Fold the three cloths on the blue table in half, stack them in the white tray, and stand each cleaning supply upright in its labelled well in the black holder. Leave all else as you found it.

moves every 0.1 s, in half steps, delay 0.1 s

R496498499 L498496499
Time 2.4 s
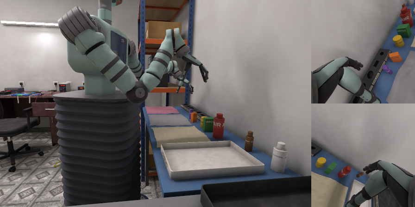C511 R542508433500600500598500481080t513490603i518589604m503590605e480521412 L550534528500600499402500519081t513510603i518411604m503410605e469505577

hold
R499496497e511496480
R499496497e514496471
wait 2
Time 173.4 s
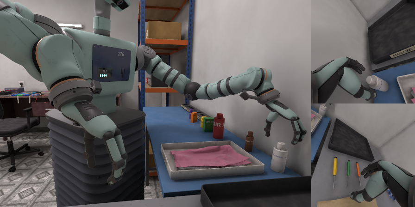C511 R477540311500600500582500443049t512509604i518570605m504570605e399456300 L598550368500600501439499580056t513495605i518427606m503426606e544522447

L501546503
L499538504
L499526502
hold
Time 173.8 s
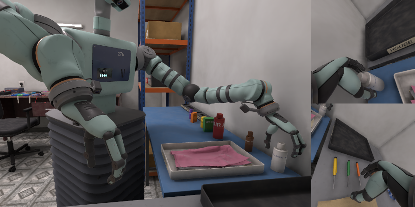C511 R477540311500600500582500443049t512509604i518570605m504570605e399456300 L598560368500600500439500579056t513495605i518427606m503426606e543524446

L497500503
hold
Lt500498500i500502500m500503500
Lt500496500i500504500m500505500
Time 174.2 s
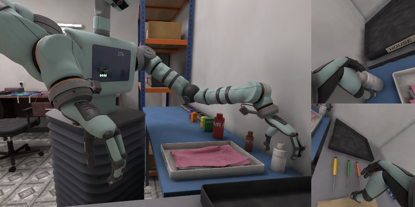C511 R477540311500600500582500443049t512509604i518570605m504570605e399456300 L598561368500600500439500579056t513495605i518427606m503426606e542525446

hold
Lt500496500i500504500m500505500
Lt500496500i500505500m500506500
Lt500496500i500505500
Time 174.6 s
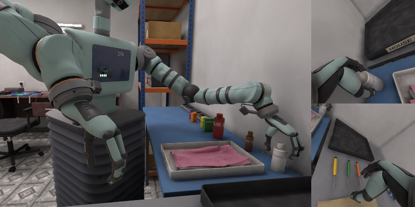C511 R477540311500600500582500443049t512509604i518570605m504570605e399456300 L598561368500600500439500579046t513491605i518431606m503432606e542525446

Lt500496500i500505500m500506500
Lt500496500i500506500m500506500
Lt500496500i500506500m500506500
Lt500496500i500506500m500506500
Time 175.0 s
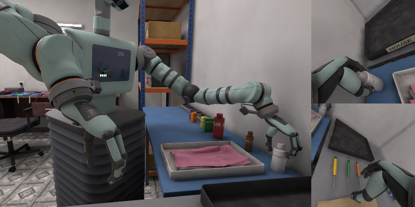C511 R477540311500600500582500443049t512509604i518570605m504570605e399456300 L598561368500600500439500579034t513486605i518439606m503440606e542525446

Lt500495500i500506500m500506500
Lt500497499i500503499m500501499
L499498502t500491498i499505498m501502498
Lt501486497i499507498m501503498
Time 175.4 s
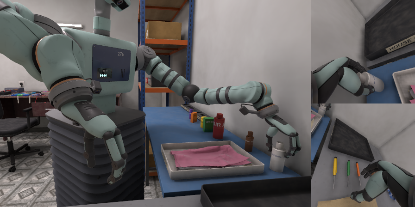C511 R477540311500600500582500443049t512509604i518570605m504570605e399456300 L598561368500600500439500579031t513486605i518442606m503442606e542525446

Lt501485497i499508498
Li500509498m500505498
hold
hold
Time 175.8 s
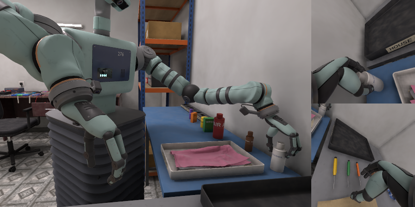C511 R477540311500600500582500443049t512509604i518570605m504570605e399456300 L598561368500600500439500579029t513484604i518442605m503442605e542525446

Lm500505499
hold
L499496504
hold
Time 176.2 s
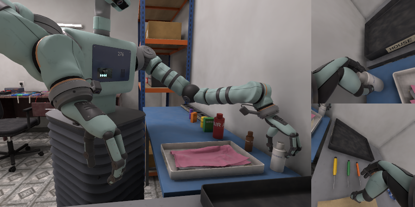C511 R477540311500600500582500443049t512509604i518570605m504570605e399456300 L598561368500600500439500579029t513484604i518442605m503442605e542525446

hold
L499496502
hold
L499494502
L499486502
L499480504
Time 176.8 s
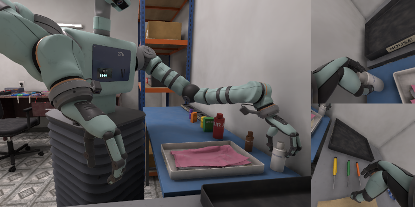C511 R477540311500600500582500443049t512509604i518570605m504570605e399456300 L599560368500600500439500579029t513484604i518442605m503442605e542525446

L497476503
L497472501
L499470502
L499468502
